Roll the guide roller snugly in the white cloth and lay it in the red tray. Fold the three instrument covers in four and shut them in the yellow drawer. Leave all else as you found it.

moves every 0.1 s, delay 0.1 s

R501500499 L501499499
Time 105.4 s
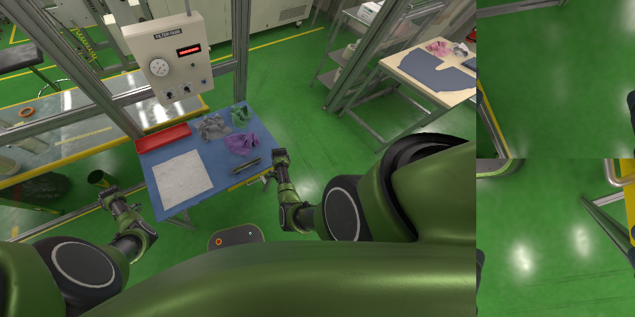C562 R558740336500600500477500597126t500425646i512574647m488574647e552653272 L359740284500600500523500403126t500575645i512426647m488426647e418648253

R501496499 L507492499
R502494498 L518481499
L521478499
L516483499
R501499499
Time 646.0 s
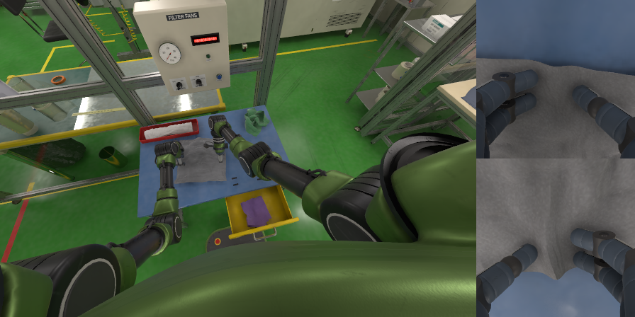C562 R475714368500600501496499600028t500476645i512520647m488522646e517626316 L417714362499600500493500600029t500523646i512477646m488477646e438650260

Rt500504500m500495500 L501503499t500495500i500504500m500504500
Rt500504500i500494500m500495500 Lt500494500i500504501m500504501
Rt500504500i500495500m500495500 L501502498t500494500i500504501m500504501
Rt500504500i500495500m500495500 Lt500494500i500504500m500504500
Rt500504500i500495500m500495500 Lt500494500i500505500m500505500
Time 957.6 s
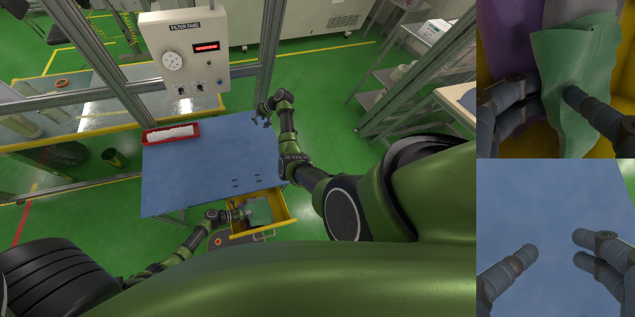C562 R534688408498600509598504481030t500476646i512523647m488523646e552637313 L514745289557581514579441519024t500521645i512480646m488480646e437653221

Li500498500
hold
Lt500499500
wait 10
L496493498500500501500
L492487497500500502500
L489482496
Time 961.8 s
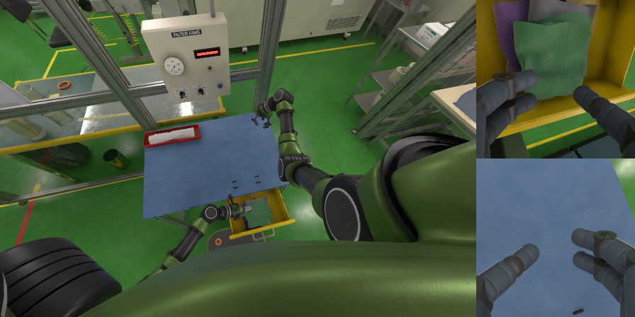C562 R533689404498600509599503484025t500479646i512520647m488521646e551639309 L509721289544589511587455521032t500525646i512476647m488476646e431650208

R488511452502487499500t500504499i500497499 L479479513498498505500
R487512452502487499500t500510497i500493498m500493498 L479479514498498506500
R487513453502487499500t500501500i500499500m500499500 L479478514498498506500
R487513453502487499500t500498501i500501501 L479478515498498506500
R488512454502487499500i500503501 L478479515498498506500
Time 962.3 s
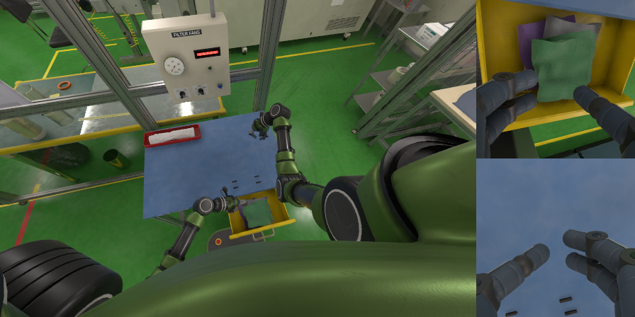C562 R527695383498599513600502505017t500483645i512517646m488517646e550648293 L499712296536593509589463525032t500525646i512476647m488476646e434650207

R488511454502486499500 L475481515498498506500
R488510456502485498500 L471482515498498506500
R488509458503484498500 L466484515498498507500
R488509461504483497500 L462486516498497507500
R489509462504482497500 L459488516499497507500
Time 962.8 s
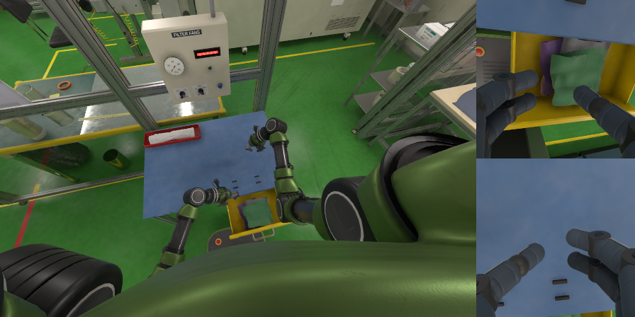C562 R522700366497599517596498527020t500481646i512518647m488518646e550652277 L485705303527596507591472529032t500525646i512476647m488476646e439651209

R489509463504482497500 L457490516499497507500
R489508463504482497500 L456490517499497507500
R489508463504482497500 L455490517499497508500
R490508463504481497500 L455490516498497508500
R490508463504481496500 L455490516498497508500
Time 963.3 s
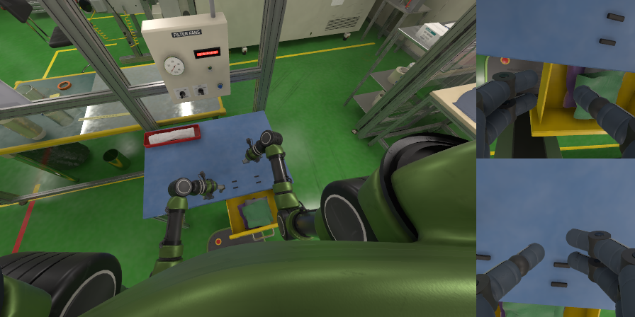C562 R518703353497598521587492549020t500481646i512518647m488518646e550654264 L469702310518598507592480533032t500525646i512476647m488476646e445652214

R489508464504481497500 L455490516498497508500
R490508463504482497500 L455490517499497508500
R490508463504482497500 L455490516499497508500
R490508463504482497500 L455490516499497507500
R490508463505482497500 L456490515499496507500
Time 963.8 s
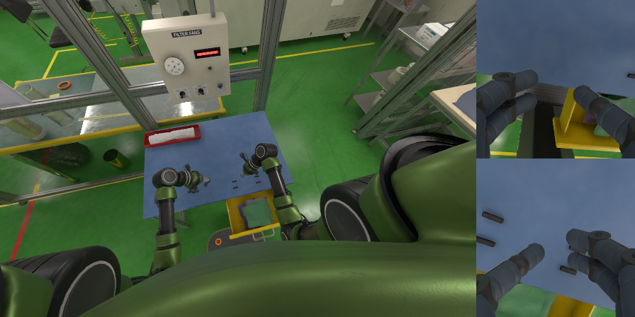C562 R514706338495596527571484569020t500481646i512518647m488518646e553654252 L450698317508600505592491538032t500525646i512476647m488476646e446654223

R492508463504482496500 L456490515498496507500
R495508463504482495500 L457491513498497507500
R498508462503483493500 L458492511499497506500
R502508462503485490500 L460493508
R505508461503487488500 L462494505500498502500
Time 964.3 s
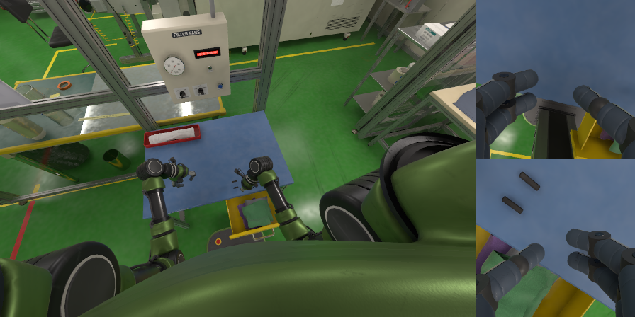C562 R512710322496595531549475583020t500481646i512518647m488518646e559652242 L431694322500600504591499542032t500525646i512476647m488476646e444654233

R509508460503488486500 L462494503500498501500
R510508460503488485500 L463495502500498500500
R512508460503488485500 L463495502500498500500
R512508460503488485500 L464496501500498500500
R512508460503488485500 L464495502500497501500
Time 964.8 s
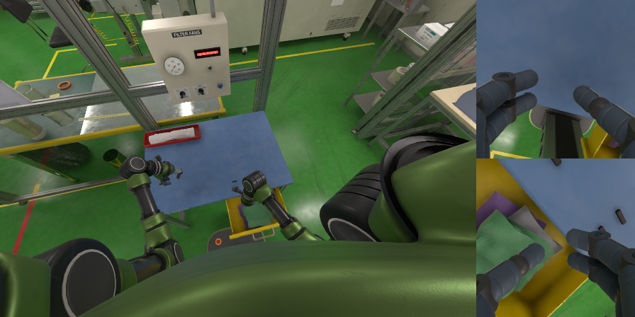C562 R516713306510593536528463589020t500481646i512518647m488518646e571649236 L416692324500600504590499545032t500525646i512476647m488476646e441654240

R512508460502488485500 L464496501
R512508460502488485500 L463495502500498501500
R511508462502488486500 L465496501500498500500
R508505472502491490500 L475496500
R505503485
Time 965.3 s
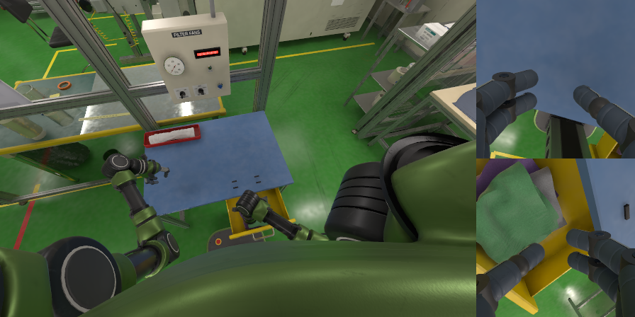C562 R521717291522588542504456590020t500481646i512518647m488518646e583647241 L401691325499600504588499548032t500525646i512476647m488476646e435653246

hold
L500499499
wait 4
L501499499
R500499499
hold
L501500499
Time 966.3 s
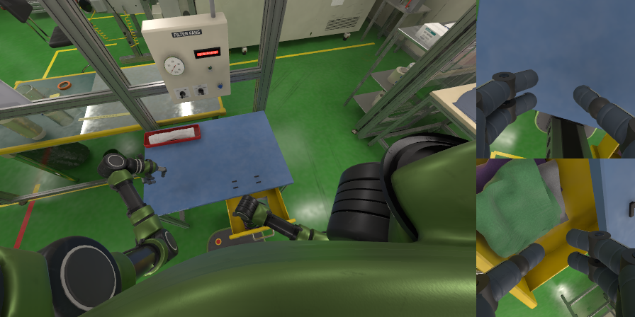C562 R522717290523588542502456590020t500481646i512518647m488518646e584647241 L400691325499600504588499548032t500525646i512476647m488476646e435653246

hold
hold
R505503488499497499500
R509506477498495498500
R513508468497492498500
R514509466497492498500
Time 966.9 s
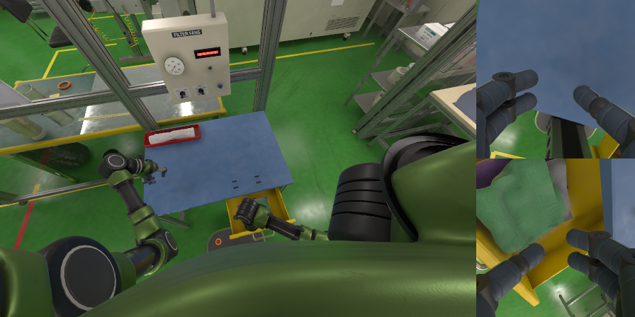C562 R524718284522588542497457590020t500481646i512518647m488518646e588645243 L400691325499600504588499548032t500525646i512476647m488476646e435653246

R515509466497491498500
R514510467497491498500
R514512467497492498500
R512514468497493498500
R512516468497494498500
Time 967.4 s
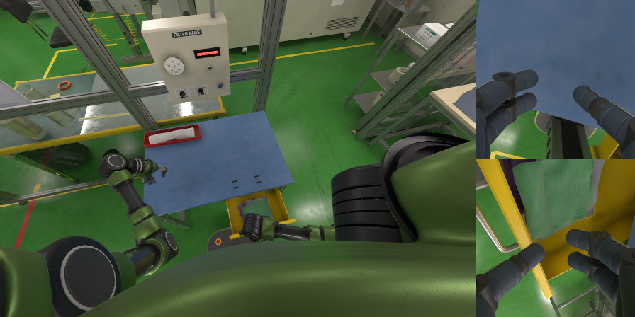C562 R529723271520589541485461591020t500481646i512518647m488518646e597642253 L400691325499600504588499548032t500525646i512476647m488476646e435653246

R511517470497495499500
R511520472496496499500
R510522475497497499500
R509527480499498499500
R507530485501499500500
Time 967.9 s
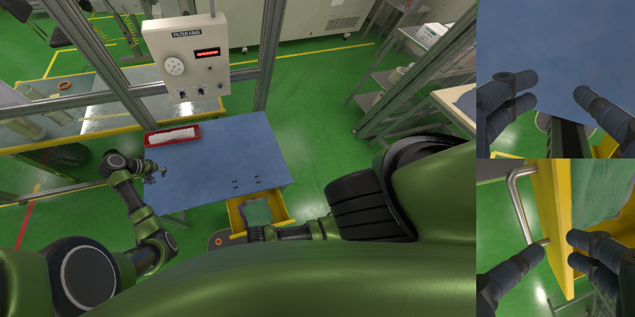C562 R533732260519590540479465591020t500481646i512518647m488518646e597642267 L400691325499600504588499548032t500525646i512476647m488476646e435653246

R506533491503499501500
R506533494503500501500
R505524497
hold
hold
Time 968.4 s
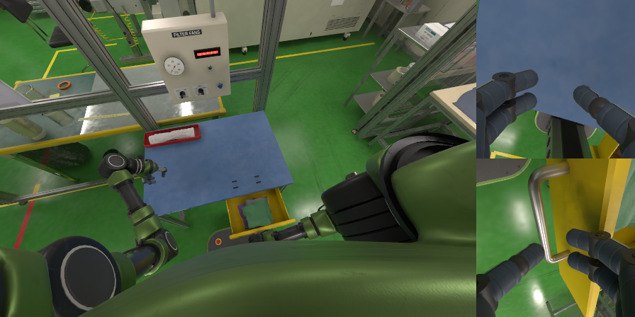C562 R536743257519588543479461590020t500481646i512518647m488518646e592644272 L400691325499600504588499548032t500525646i512476647m488476646e435653246

hold
hold
R500501499
R500503499501500501500
R501505499501499501500
R502507499501499501500
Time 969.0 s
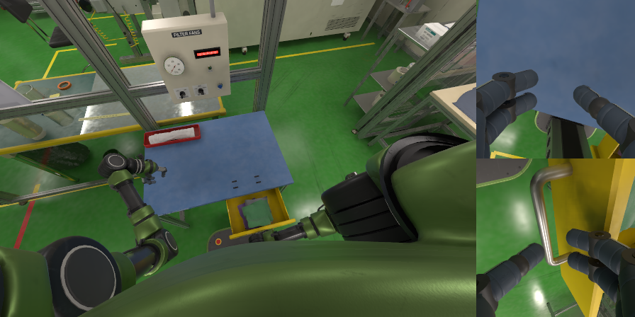C562 R536744257518588543478461589020t500481646i512518647m488518646e592644273 L400691325499600504588499548032t500525646i512476647m488476646e435653246

R502507499501499501500
R502507499
R501507499
R501507499501500501500
R502508500501499502500
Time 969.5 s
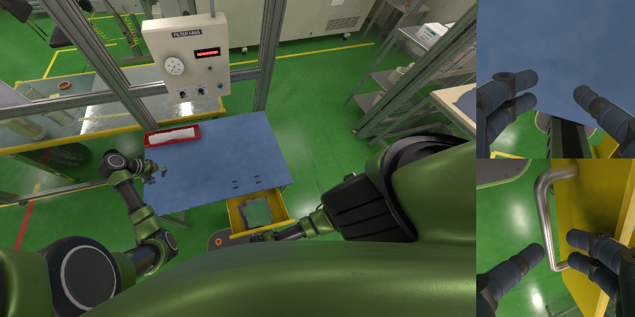C562 R536747257517588544478460589020t500481646i512518647m488518646e591644274 L400691325499600504588499548032t500525646i512476647m488476646e435653246

R502507500
R502507500500499502500
R502507500500499502500
R502507500501499502500
R502507501501499502500
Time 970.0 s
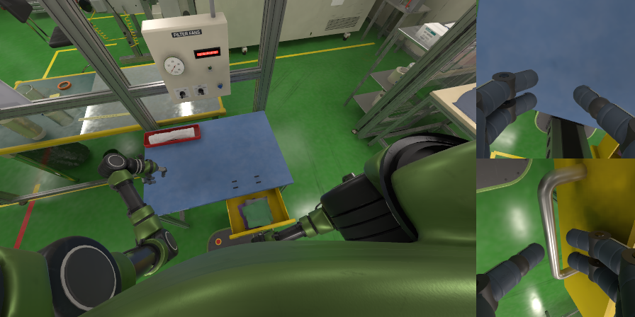C562 R537750258514588545478458588020t500481646i512518647m488518646e590644275 L400691325499600504588499548032t500525646i512476647m488476646e435653246

R502507501501499502500
R502507501501500502500
R502507501501499502500
R502506501501499502500
R501505500
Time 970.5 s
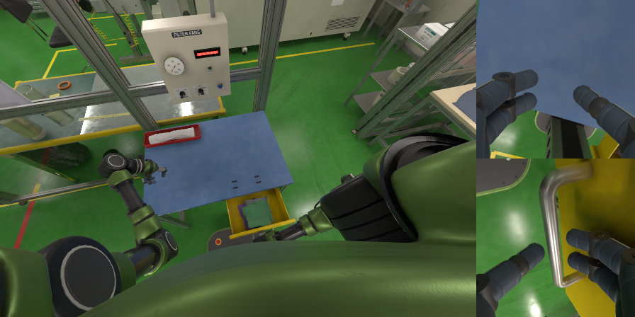C562 R537753258511588546478456587020t500481646i512518647m488518646e590644277 L400691325499600504588499548032t500525646i512476647m488476646e435653246

R501503500
hold
hold
Rt500503500i500498500m500498500
Rt500505500i500495500m500496500
Rt500505500
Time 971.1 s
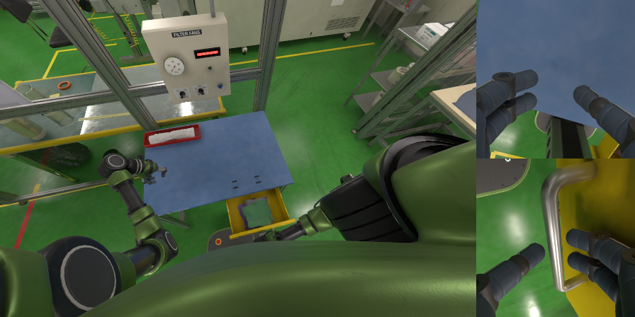C562 R537754259510588547478456587014t500484646i512515647m488516646e589644277 L400691325499600504588499548032t500525646i512476647m488476646e435653246

Rt500505500i500495500m500496500
Rt500505500i500495500m500496500
Rt500503500i500495500m500496500
Rt500504499i500497499m500498500
Rt500513493i500490495m500491496
Rt500522487i500483491m500484492
Rt500525485i500480490m500481491
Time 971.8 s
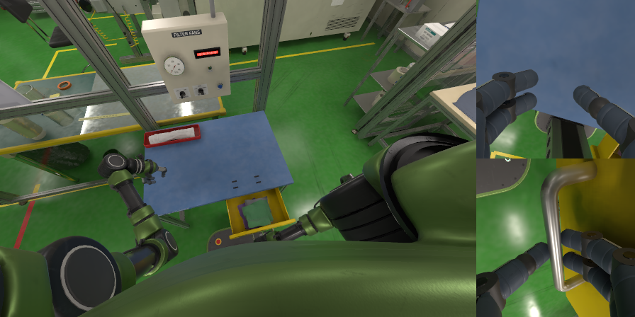C562 R537754259510588547478456587007t500488645i512512647m488513646e589644277 L400691325499600504588499548032t500525646i512476647m488476646e435653246

hold
Rt500524487
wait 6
R500499501
R498499507502500501500
R497499512503500501500
R496499517504500502500
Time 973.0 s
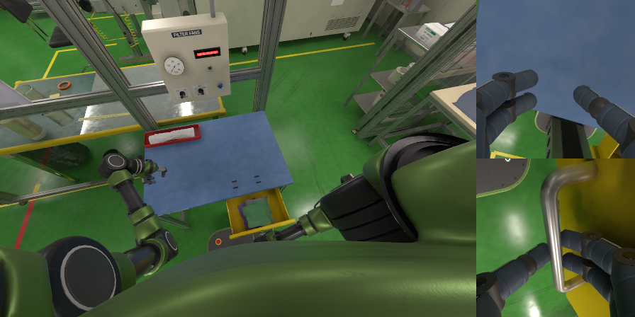C562 R537754260510588547479456587006t500488645i512510646m488511646e590644276 L400691325499600504588499548032t500525646i512476647m488476646e435653246

R495499519504500501500
R495499520504500501500
R495499521504500501500
R495499520504500502500
R495499520504500502500
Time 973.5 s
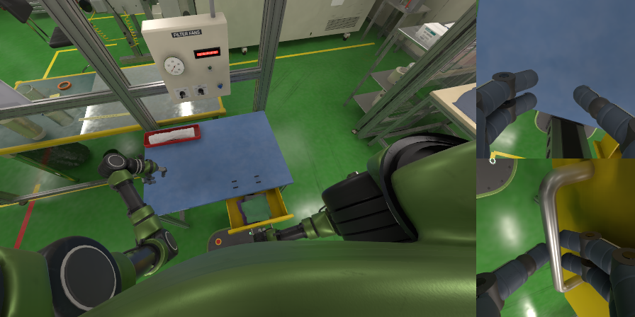C562 R535754267509585551479451585006t500488645i512510646m488511646e593644268 L400691325499600504588499548032t500525646i512476647m488476646e435653246

R495499520504500501500
R495499520504500501500
R495499520505500501500
R495499520506500502500
R495499520506500502500
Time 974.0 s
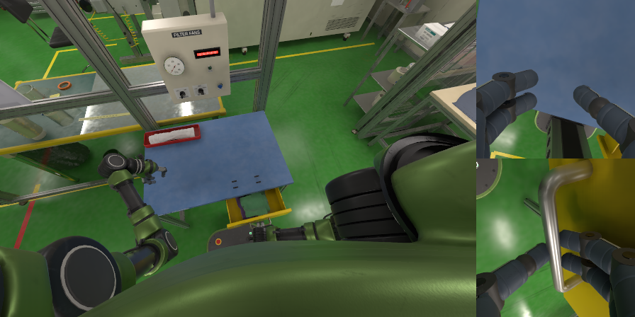C562 R534754275508583555481447583006t500488645i512510646m488511646e593645260 L400691325499600504588499548032t500525646i512476647m488476646e435653246

R495499520506500502500
R495499520506500501500
R495499520506499501500
R495499520506500501500
R495499520506500502500
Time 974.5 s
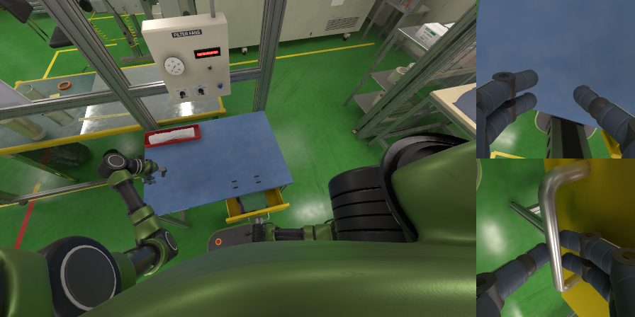C562 R532754282507579561481441579006t500488645i512510646m488511646e591645254 L400691325499600504588499548032t500525646i512476647m488476646e435653246

R495498521506500502500
R495498521506499502500
R495498521506500502500
R496498518506500501500
R497498513
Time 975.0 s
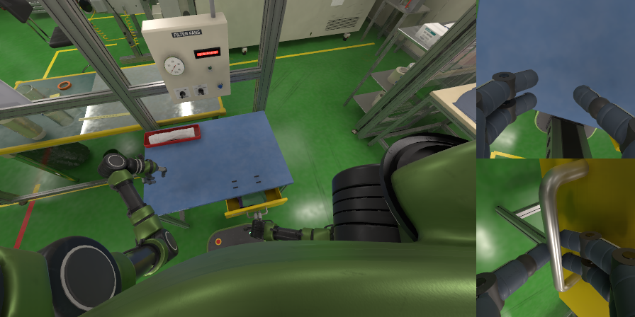C562 R530754291505574567483435574006t500489644i512511646m488511646e588646249 L400691325499600504588499548032t500525646i512476647m488476646e435653246

hold
hold
hold
hold
R499498506502500501500
R497499511503500501500
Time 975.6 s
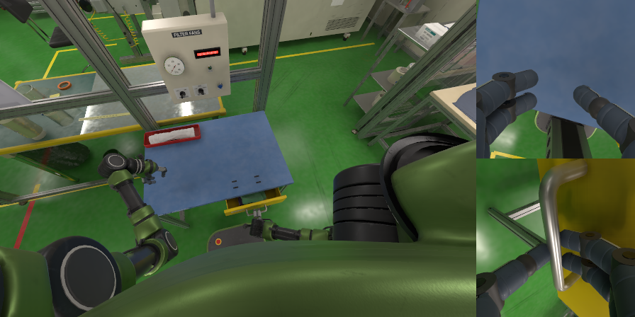C562 R529754293505573568483433573006t500489645i512511646m488511646e587647249 L400691325499600504588499548032t500525646i512476647m488476646e435653246

R496499516504500501500
R496499518504499501500
R495498518504499501500
R495498518504499501500
R495498519504500501500
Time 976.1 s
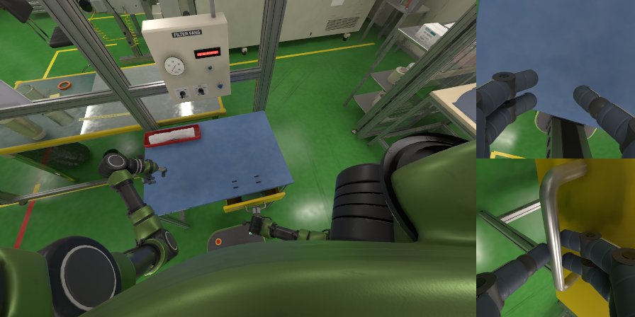C562 R528754298504570571483431570006t500489644i512511646m488511646e584647246 L400691325499600504588499548032t500525646i512476647m488476646e435653246

R495498519504500502500
R495498519505500502500
R495498519
R495498519505500501500
R495498519
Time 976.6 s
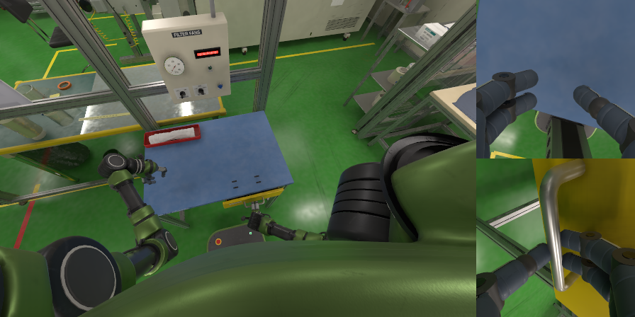C562 R526754306503567574484427566006t500489644i512511646m488512646e580649244 L400691325499600504588499548032t500525646i512476647m488476646e435653246

R496498515504500501500
hold
hold
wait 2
R499498504
R498498505
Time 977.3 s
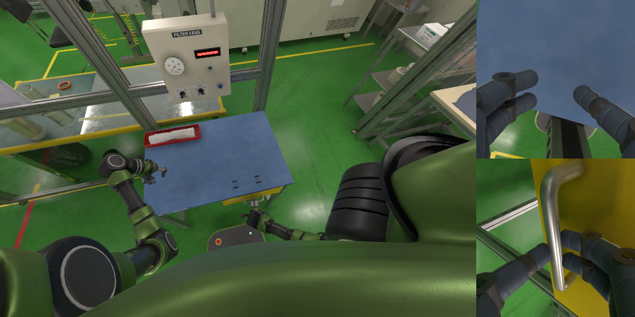C562 R526754308503565576484426565006t500489644i512511647m488512646e578649243 L400691325499600504588499548032t500525646i512476647m488476646e435653246

R498498506
R498498507
R498498508
R498498508
R498498508
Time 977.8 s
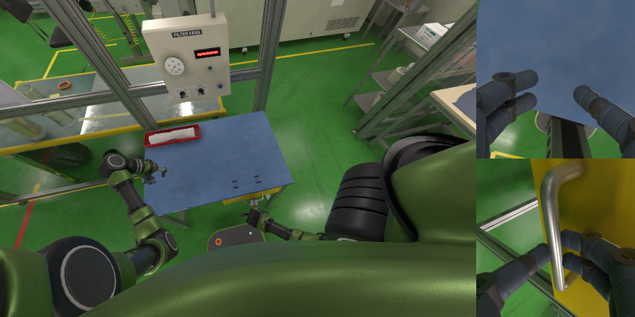C562 R525755310503565576484426565005t500489644i512511647m488512646e576649243 L400691325499600504588499548032t500525646i512476647m488476646e435653246

R498498507
R498498507
R498498507
R497498508
R497498508
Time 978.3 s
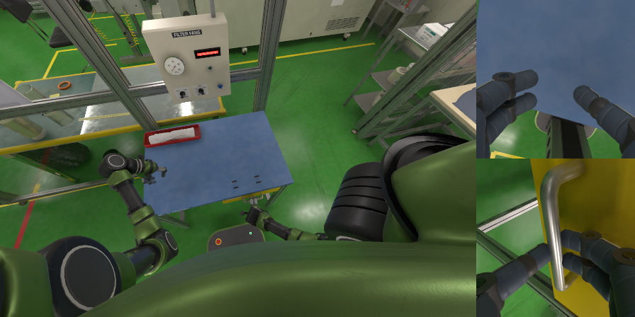C562 R525755312503565576484426565005t500489644i512511647m488512646e575650243 L400691325499600504588499548032t500525646i512476647m488476646e435653246

R497497508
R498497508
R498498508
R497498508
R497498509
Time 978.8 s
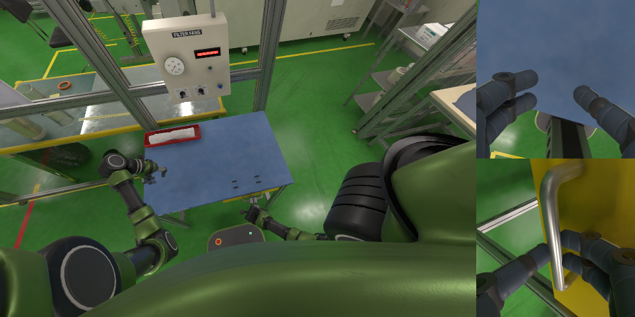C562 R525755313503566575484426565005t500489644i512511646m488512646e574650243 L400691325499600504588499548032t500525646i512476647m488476646e435653247

R497497511 L501499500
R496497511
hold
hold
Rt500528485i500489495m500488495
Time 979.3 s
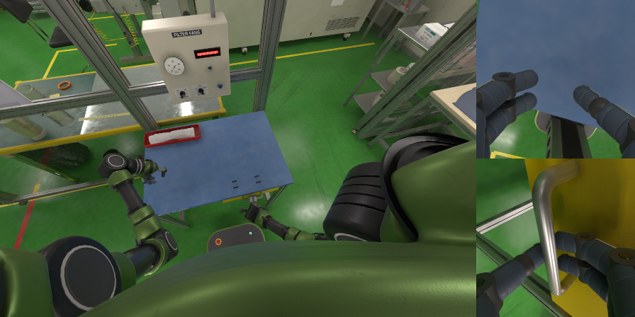C562 R524755315503565576484426565001t500487645i512503643m488506643e572650243 L400691325499600504588499548032t500525646i512476647m488476646e435653246

R498496502t500528484i500493497m500490496
Ri500495498
R500499498500500500500t500526486i500492496m500490495
hold
hold
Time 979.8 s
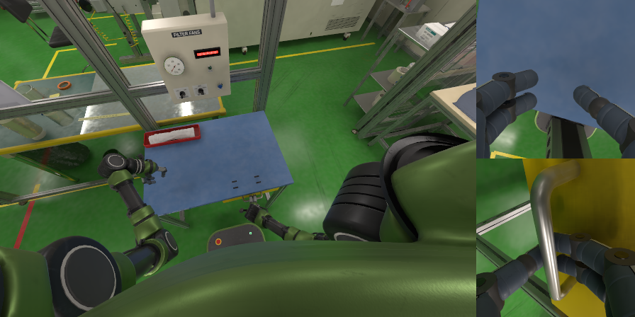C562 R524756315503565576484425565000t500490644i512501642m488506644e572651243 L400690324499600504588499548032t500525646i512476647m488476646e435653246

Rt500523487i500492495m500488494
hold
R500496499t500522488
R500499499
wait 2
Ri500491496m500487494
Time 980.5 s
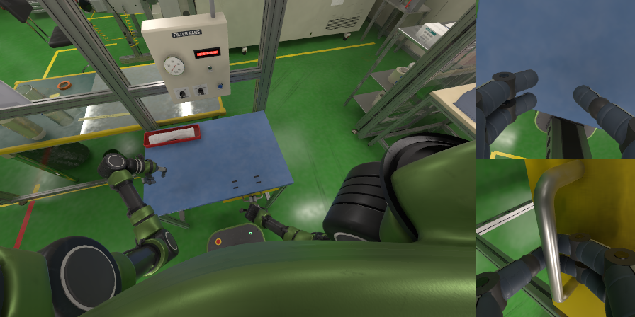C562 R524756315503565576484425565000t500493643i512500642m488504644e571651243 L400691324499600503588499548032t500525646i512476647m488476646e435653245

hold
Rt500514493i500494497m500492496
Rt500503499i500499499m500499499
Rt500499500i500502500m500502500
Rt500498500i500503500m500503500
Rt500498499i500504500m500504500
Rt500496499i500508501m500506500
Rt500493500i500512503m500509502
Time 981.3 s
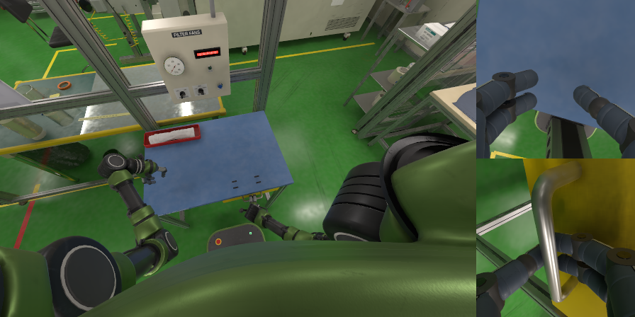C562 R524756315503565576484425565001t500488644i512503642m488508644e571651243 L400691325499600504588499548032t500525646i512476647m488476646e435653246

Rt500492501i500512503m500508502
Ri500509503m500506502
R501500499t500498501i500506502m500504501
hold
hold
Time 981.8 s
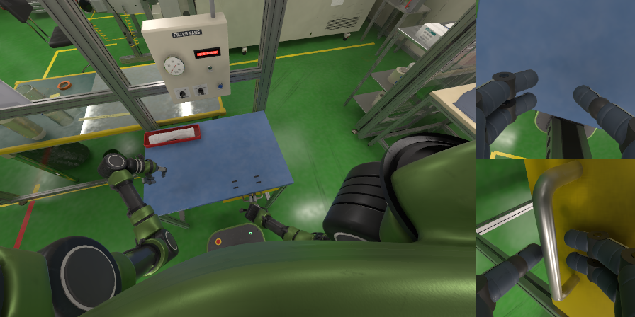C562 R524756315503565576484426565020t500481645i512518646m488518646e571651243 L400691325499600504588499548032t500525646i512476647m488476646e435653246

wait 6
R500499499
R500496497
R500494495
R500492494
R500493494
R500493494
